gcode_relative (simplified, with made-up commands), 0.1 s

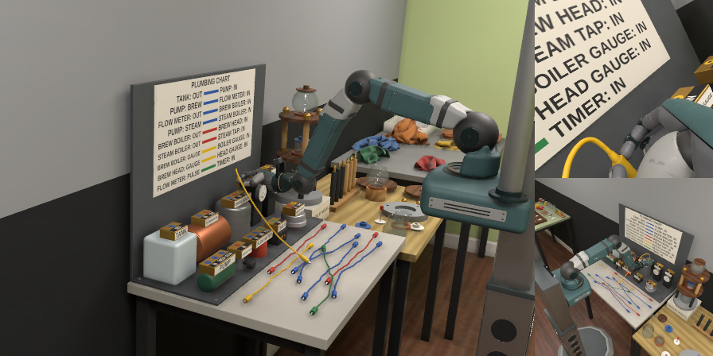R 787 -36 182, 81 51 -28, 54 -84 1, 2, tips 19 34 107, 20 57 107, 6 46 62. Base. Camera -194 1718 777, 43 -86 -27, -89 -46 6

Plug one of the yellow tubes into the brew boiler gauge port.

G91 G1 X0.5 Y-0.1 Z-0.6 A-0.1 B-1.0 C0.0 S0.6
